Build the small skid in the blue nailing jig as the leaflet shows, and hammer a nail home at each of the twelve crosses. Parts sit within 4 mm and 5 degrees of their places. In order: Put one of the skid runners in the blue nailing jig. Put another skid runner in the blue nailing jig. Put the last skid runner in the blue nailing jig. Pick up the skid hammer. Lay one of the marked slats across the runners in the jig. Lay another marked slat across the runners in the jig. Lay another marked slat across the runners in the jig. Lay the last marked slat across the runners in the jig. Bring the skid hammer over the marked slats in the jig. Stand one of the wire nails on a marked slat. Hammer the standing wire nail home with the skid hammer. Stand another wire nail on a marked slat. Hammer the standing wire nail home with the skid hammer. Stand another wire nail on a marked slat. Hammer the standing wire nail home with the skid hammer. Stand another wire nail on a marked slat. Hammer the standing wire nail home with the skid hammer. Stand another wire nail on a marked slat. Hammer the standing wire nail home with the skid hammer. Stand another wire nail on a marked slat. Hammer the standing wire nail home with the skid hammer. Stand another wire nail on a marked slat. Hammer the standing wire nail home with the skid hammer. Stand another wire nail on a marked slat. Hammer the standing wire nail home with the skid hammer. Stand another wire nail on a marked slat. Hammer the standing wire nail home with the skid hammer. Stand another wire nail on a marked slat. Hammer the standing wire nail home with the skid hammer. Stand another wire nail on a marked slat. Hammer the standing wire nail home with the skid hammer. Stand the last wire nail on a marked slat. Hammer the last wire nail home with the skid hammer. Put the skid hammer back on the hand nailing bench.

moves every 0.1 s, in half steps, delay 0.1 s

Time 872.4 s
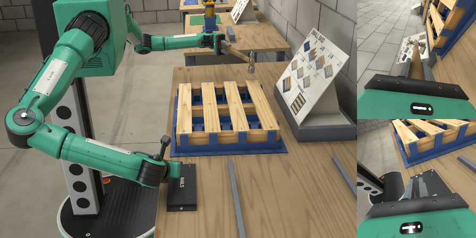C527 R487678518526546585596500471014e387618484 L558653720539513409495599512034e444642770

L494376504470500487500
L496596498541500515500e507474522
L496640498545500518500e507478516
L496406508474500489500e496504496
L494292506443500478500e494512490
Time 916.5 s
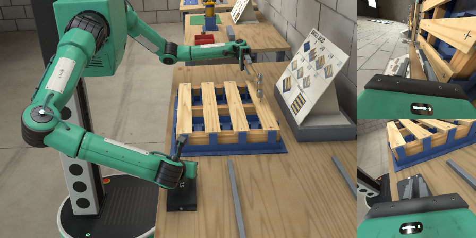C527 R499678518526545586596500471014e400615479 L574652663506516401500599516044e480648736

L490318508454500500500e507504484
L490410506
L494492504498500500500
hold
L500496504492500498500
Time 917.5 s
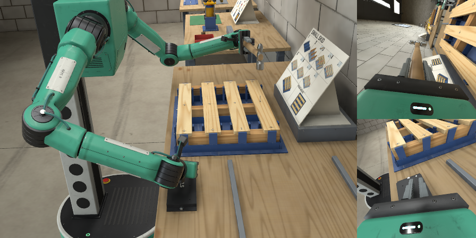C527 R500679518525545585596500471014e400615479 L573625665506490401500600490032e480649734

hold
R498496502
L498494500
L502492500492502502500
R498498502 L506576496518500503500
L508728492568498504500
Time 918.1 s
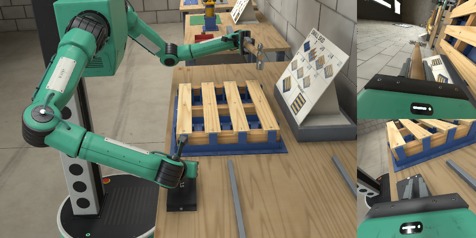C527 R500678518525545585596500471014e400615479 L574625664505489401499599489032e481649733

L502674498550498502500
L494406506466500499500e502500496
L494376504464500499500e504496504
L498592502536500501500e507486516
L496638500542500503500e502494508
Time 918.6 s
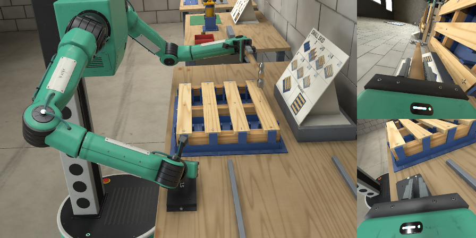C527 R500679518525545585596500471014e401615479 L575635663506499400499600499032e480648735

L496406506468500499500e502506488
L494378504466500499500e504502494
L496592500536500501500e506490512
L496640502544500502500e502494508
L496408508470500499500e504506488
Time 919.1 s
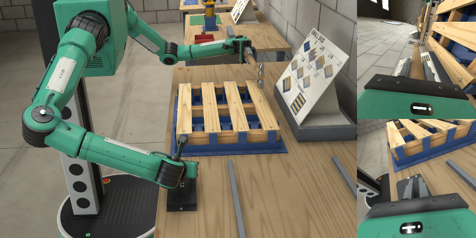C527 R499678518525545586596500471014e401615479 L574647663506512401498599512033e480648736

L494294508440500498500e507506482
L492362508464502497500e510498490
L492460506e506500494
L498500504496500500500e502502496
Le504500494
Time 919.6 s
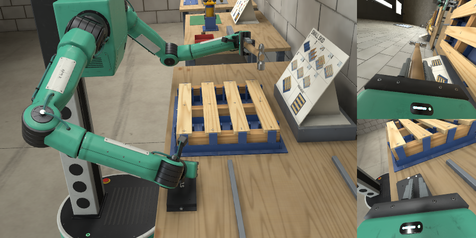C527 R499678518525545585596500471014e400615479 L573626664505489401499599489032e480649734

Le502502492
Le502504490
Le502504490
L496494502e502504490
L494494504e500504492
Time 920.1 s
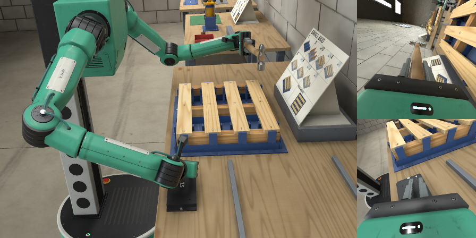C527 R500678518525545585596500471014e400615479 L574626664506489401499599489032e480648734

L496578500520500499500e496500504
L502730496568498502500e498494514
L502674500550500502500e500498508
L496406506466500499500e502508486
L494374504466500499500e502502496
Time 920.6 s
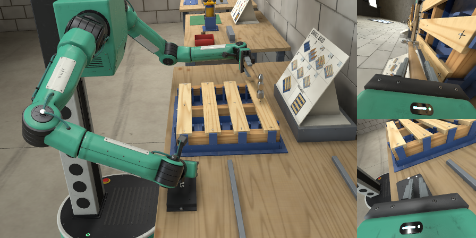C527 R500678518525545585596500471014e400615479 L574650664506511401498599510036e480648736

L498592500536500501500e506488512
L498638502544500502500e502494510
L496404508470500499500e502502492
L494374504466500499500e502500496
L498590498536500501500e506488510
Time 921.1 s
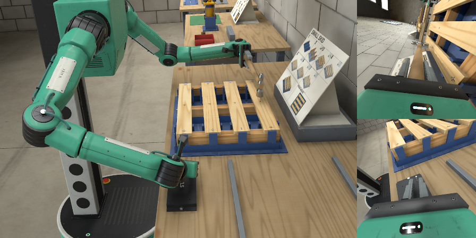C527 R500679518525545585596500471014e400615479 L574638664506499400498600499034e479649735

L498638500544500502500e502494508
L496404508470500499500e504504492
L496376504468500501500e504500496
L498592500538500501500e506490510
L498638500542500503500e502494508
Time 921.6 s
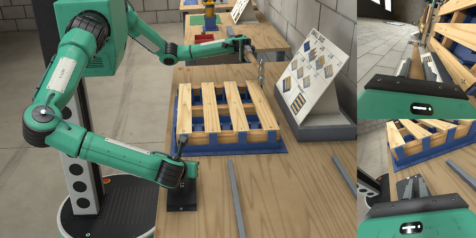C527 R500678518525545586596500471014e401615479 L574640663506505400499600505032e480648736

L496404508468500499500e502504492
L492292510440500498500e505506484
L490358510464502497500e508498490
L492458506e506498494
L498496504496500500500e504500496
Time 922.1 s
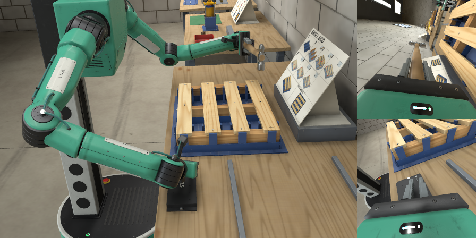C527 R499678518525545586596500471014e400615479 L573626664505490401499599490032e480649734

Le502502494
Le502504492
Le502504490
Le502504488
L496494502e502504490
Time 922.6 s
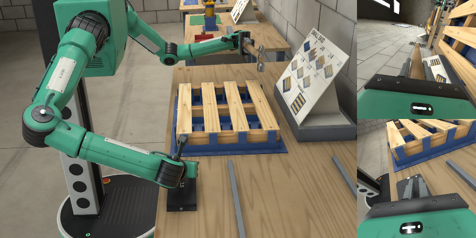C527 R500678518525545585596500471014e400615479 L573626664506491401499600491032e480648735

L494496504e498506494
L496580498520500501500e496502506
L504728492568498504500e500494512
L502670498550500502500e502496506
L494404508466500497500e500508488
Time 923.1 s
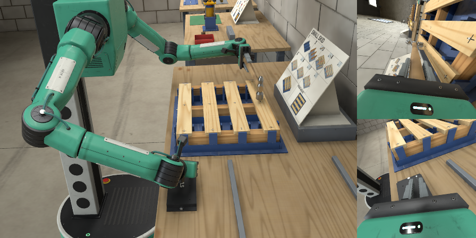C527 R499678518525545585596500471014e400615479 L573653663506518402498598518042e479647737

L494374506468500499500e502500498
L500592500538500501500e508486512
L500634500544500502500e504492508
L496404508470500499500e502504494
L494374506468500499500e502500498
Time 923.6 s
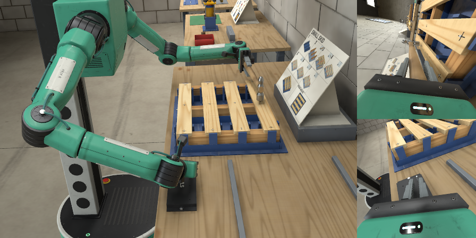C527 R500678518525545585596500471014e400615479 L573650663506512401498599512035e479648736

L498594498538500501500e508486510
L500636498544500502500e504492506
L496406510470500499500e502504492
L493290516440500498500e504504488
L493356518462500497500e506498494
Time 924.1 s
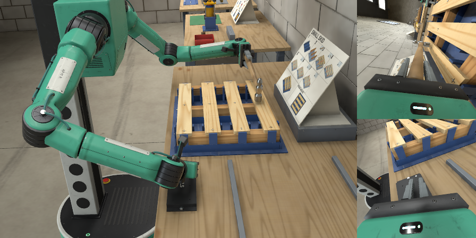C527 R500679518525545585596500471014e400615479 L573637663506501400498600501038e479649735

L494456508490500498500e504502492
L498500502
hold
L498494502492500500500
hold
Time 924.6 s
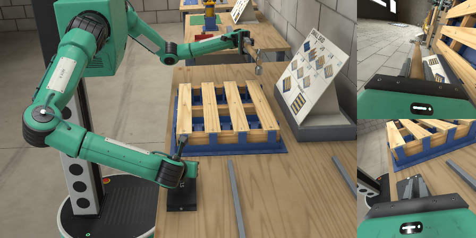C527 R500678518525545585596500471014e400615479 L573626664505495400499600495032e480648736

L496494502490500498500
hold
L498496500492500500500
L500494510492500500500
L505494524490500498500
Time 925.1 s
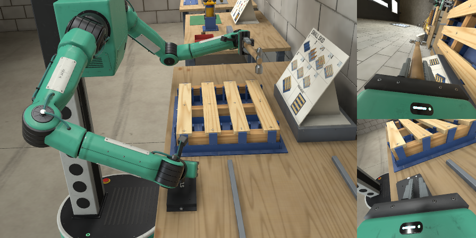C527 R500678518525545585596500471014e400615479 L573626665506493400499600493032e480648735

L509494534
L511496534490498498500
L508576504518498499500
L504720454566498502500
L497666460550500500500
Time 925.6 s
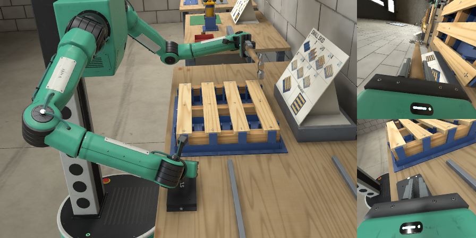C527 R500678518525545585596500471014e400615479 L575639668506505400499600505032e481647736

L491408522466500499500e498498506
L490296556436500500500e498494514
L491362542460500497500e504496504
Le504502492
L498498500e504502494
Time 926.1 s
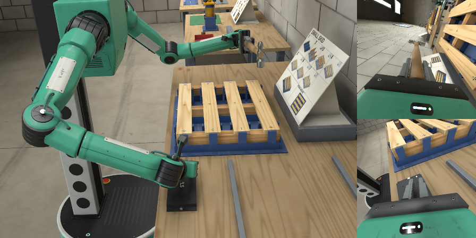C527 R499678518525545585596500471014e400615479 L574626672506489401500599489032e480647737

Le506500494
Le504502492
Le504502490
L484498505494498500500e490512496
L466508505494494500500e464526509
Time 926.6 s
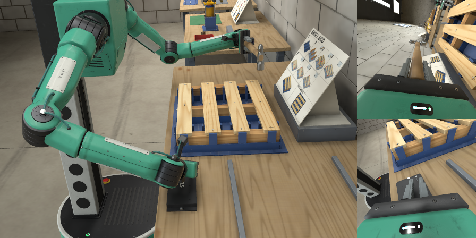C527 R500678518525545585596500471014e400615479 L574626671506491401500600491032e480647737

L442516508496490500500e433538522
L420524513496486500500e409544531
L410528515498484500500e393542534
L408530513498482500500e389536530
L408530513498484500500e389528526
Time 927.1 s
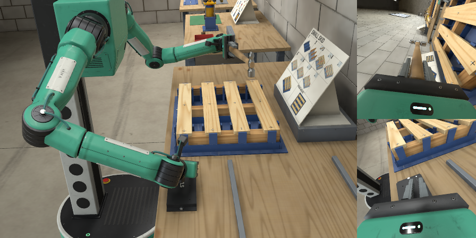C527 R500678518525545585596500471014e400615479 L556633674521494402500600494032e459655746

L408532513498484500500e387522522
L410532513498484500500e386516516
L414534511498484500500e388512508
L428542509498488500500e404512495
L448550506498492498500e427516481
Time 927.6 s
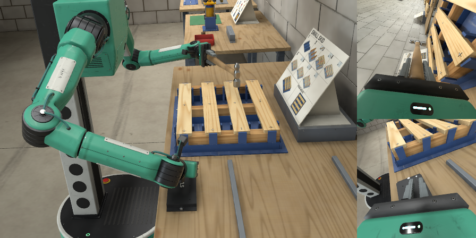C527 R500678518525545585596500471014e401615479 L533643677538499407499600498032e427659755

L470550505496496498500e455520472
L488544502e477522469
L498530502490500502500e493516474
L504512502486500512500e504508486
L508500504485500521500e510502496
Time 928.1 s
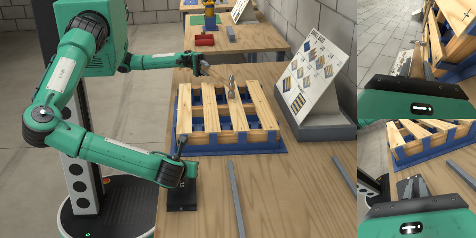C527 R500678518525545585596500471014e401615479 L528655678540500408496600498032e416661752

L510496506485500527500e514498504
L512496508485500529500e516496507
L512496508483500529500e516496507
L512498508483502531500e518494507
L514498508483502533500e518494507
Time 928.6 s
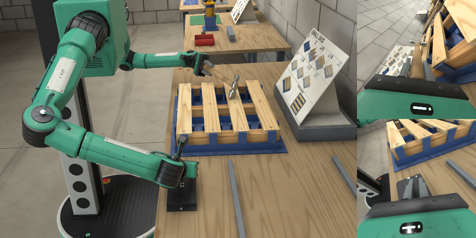C527 R500678518525545585596500471014e401615479 L531656679540500408469594487032e420659755

L514502508481500533500e516496505
L514502508483500535500e516494507
L512504508483500535500e516494507
L512506508483500535500e516492507
L512508508485500535500e516492507
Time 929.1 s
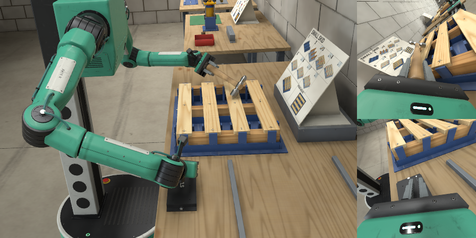C527 R500678518525545585596500471014e401615479 L536657681540500408440576474032e425656758

L512508508487500534500e516492507
L510510508489500534500e516492507
L510510506489500534500e516490509
L508512506487500534500e514490512
L508514506485500535500e516490509
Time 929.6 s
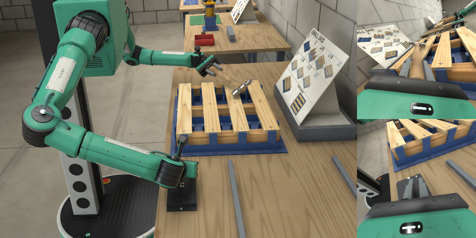C527 R500678518525545585596500471014e401615479 L539660682539501408419548466032e429654760

L506514506487500534500e516490507
L506512504487502534500e514492508
L504514504487502534500e514492508
L504514504487502534500e514492508
L502512504487500532500e512492506
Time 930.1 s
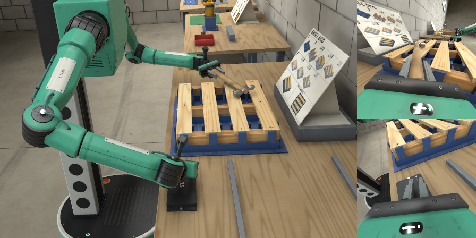C527 R500678518525545585596500471014e401615479 L541664683538502408408514462032e432652762

L500506502489500526500e510492506
L500502502493502518500
L500500502498502508500
hold
hold
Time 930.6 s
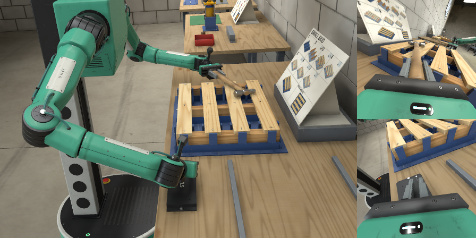C527 R500678518525545585596500471014e401615479 L542666683537502407407494462032e435650764

hold
hold
L498500502
L498502502
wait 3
L498498502500500500528
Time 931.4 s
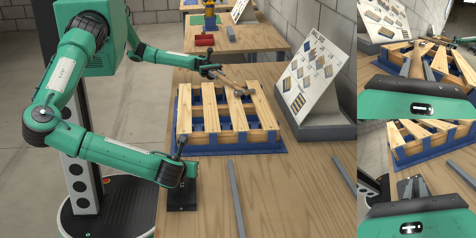C527 R500678518525545585596500471014e401615479 L542666683537502407407494463032e435650764

hold
hold
hold
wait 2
L494490508
L489474522
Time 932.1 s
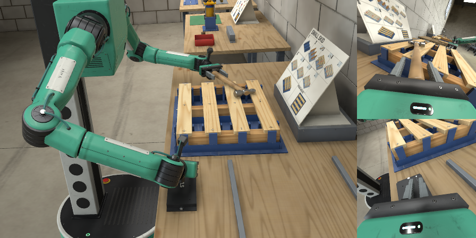C527 R500678518525545585596500471014e401615479 L542666684537502407407494463060e435650764

L483456541500500498500
L480444557500500494500
L478446557500500490500
L484456545500500490500
L489470528
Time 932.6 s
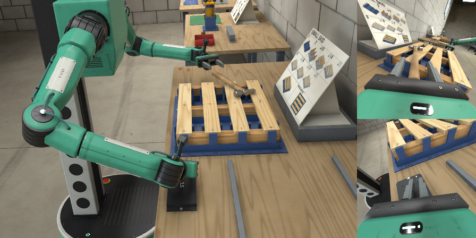C527 R500678518525545585596500471014e401615479 L538655694538501407407498462060e429643771

L494486512
hold
hold
hold
L502516490498500500500
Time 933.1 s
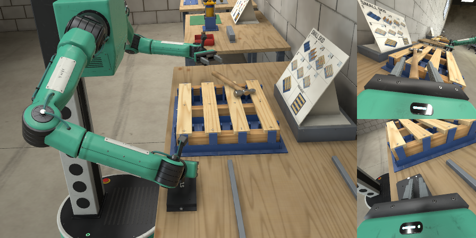C527 R500678518525545585596500471014e401615479 L537652698538500407407500462060e427641773

L507534478496500502500
L511546468494500504500
L513550464494500504500
L513542460496500504500
L515528459496500502500
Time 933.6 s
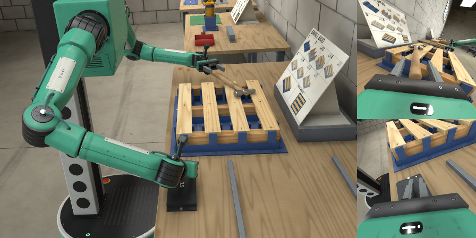C527 R500678518525545585596500471014e401615479 L540662690537497407407496463060e430649766

L513516462498500502500
L511510466
L511504472
L509500478
L504500488
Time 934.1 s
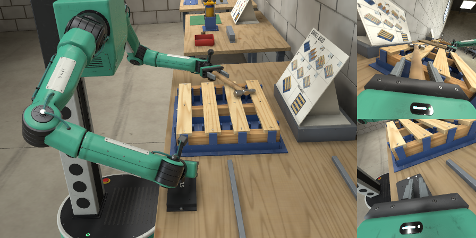C527 R500678518525545585596500471014e401615479 L544666681537497407407494463060e435654759

hold
hold
L498498500500500500460
L498498500500500500460
L500498500500500500460
L500498500500500500468
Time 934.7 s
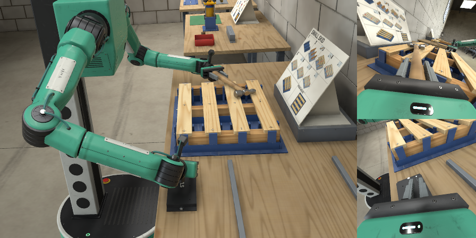C527 R500678518525545585596500471014e401615479 L544666680537497407407494463032e436654759

hold
hold
L498498500500500498500
L498496500504498490500
L496494500507498480500
L494488498511498470500
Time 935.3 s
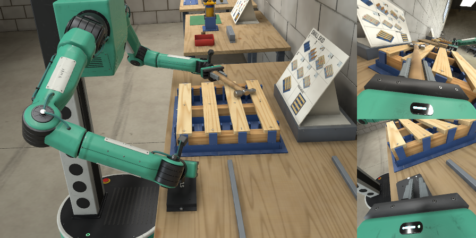C527 R500678518525545585596500471014e401615479 L544666680537497407407499463032e436655758

L492484498513498466500
L492484498515498463500
L492484498515498463500
L490484498515498463500
L488484496515498463500
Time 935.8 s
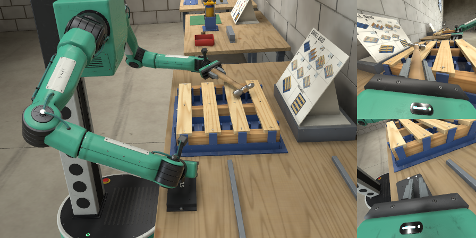C527 R500678518525545585596500471014e401615479 L542662679537497407413533464032e433657756

L488484496515498463500
L488486496513498464500e490508494
L486486496513498462500
L486488496513498462500
L486488496513498464500
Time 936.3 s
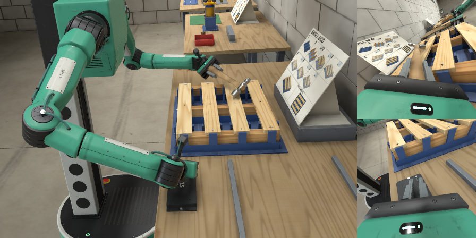C527 R500678518525545585596500471014e401615479 L539659678537497407430565470032e430658755

L484488497513498464500
L484490497513498464500
L484492495513498464500
L484492495513498464500
L482492495513498464500
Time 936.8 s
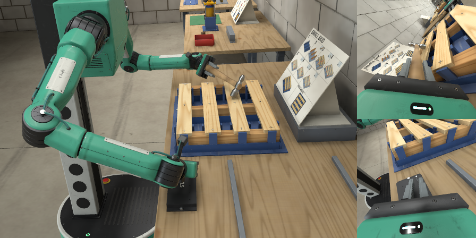C527 R500678518525545585596500471014e401615479 L535657676537498407457588481032e426661752

L484496495511498466500
L484496497511498466500
L484498497511498468500
L484498497509498468500
L486498496509498470500
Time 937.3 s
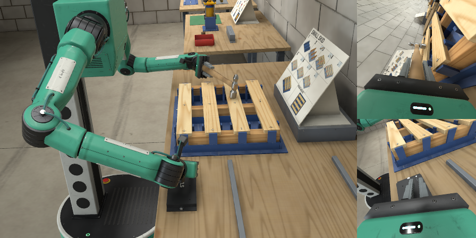C527 R500678518525545585596500471014e401615479 L531656674537498407487599492032e421664748

L488496496507498476500
L492482498504500486500
L496464500
L498452502
L498456502e506496504
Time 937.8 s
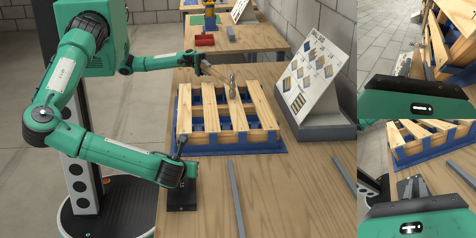C527 R500678518525545585596500471014e401615479 L529652674538500407500600500032e419663749

L498470500e504500498
Le500504492
hold
L498496502492500496500
L498496502490500496500
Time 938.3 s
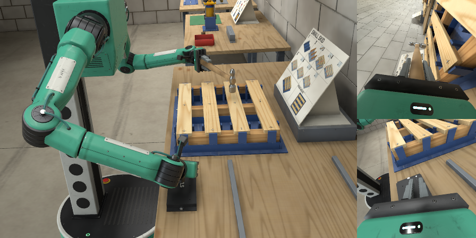C527 R500678518525545585596500471014e401615479 L529648674537500407500600500032e420662751

hold
hold
L498468500494500496500
L506442500492502496500
L536436495492508496500
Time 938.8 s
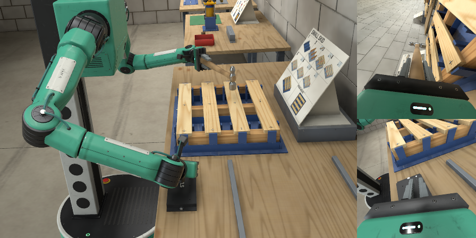C527 R500678518525545585596500471014e401615479 L529644674537498407501600498032e420662750

L570448488492514496500
L592468485492518496500
L597482483492518498500
L597488483494518498500
L597488483494518496500
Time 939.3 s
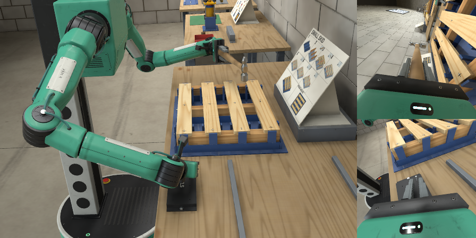C527 R500678518525545585596500471014e401615479 L551636670522496402501600496032e448660747

L597490483492518498500
L593498483492516498500
L564516488492510498500
L530530495492504498500
R496496502 L506524502
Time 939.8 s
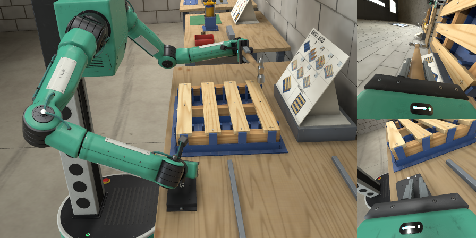C527 R500679518525545585596500471014e400615479 L573638665506494400501600494032e477651733

hold
hold
L498494502494500500500
L498490502
L494466500492500500500
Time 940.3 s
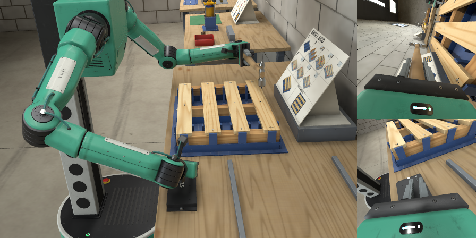C527 R500678518525545585596500471014e400615479 L573641665506494400501600494032e478651732

L490440498e506490514
L490428498490502500500e509486516
L492460496500502500500e508488510
L502614486542500503500e506488510
L507728484572498505500e508490506
